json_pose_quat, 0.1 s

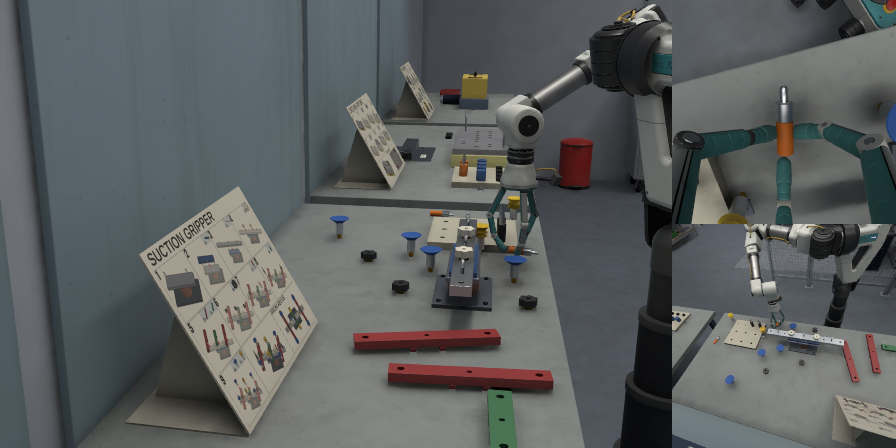R 66 -487 43, 0 0 -100, 94 35 0, 23, tips 0 -13 199, 13 8 201, -23 13 199. Base. Camera 907 1117 603, -24 -93 -27, -97 25 0
{"arm": {"position": [0.066, -0.487, 0.043], "rotation": [0.002, -0.570, -0.822, 0.000], "gripper": 0.023, "thumb": [0.000, -0.013, 0.199], "index": [0.013, 0.008, 0.201], "middle": [-0.023, 0.013, 0.199]}, "base": [0.000, 0.000, 0.000]}

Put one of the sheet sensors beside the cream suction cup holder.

{"arm": {"position": [0.066, -0.486, 0.049], "rotation": [0.002, -0.570, -0.822, -0.001], "gripper": 0.008, "thumb": [0.000, -0.007, 0.197], "index": [0.006, -0.001, 0.198], "middle": [-0.023, 0.013, 0.200]}}
